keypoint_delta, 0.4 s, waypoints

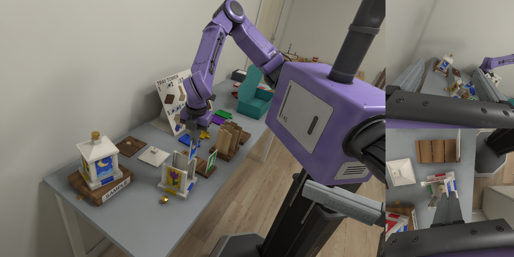R 58 455 651, 8 98 17, 91 0 -41, 3. L 145 217 153, -79 13 60, 52 -38 76, 94. Base. Camera 694, 6 53 84, 99 -11 0

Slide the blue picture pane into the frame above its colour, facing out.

R496505488503500496494500500 L501500501499499499499499500 B500500500
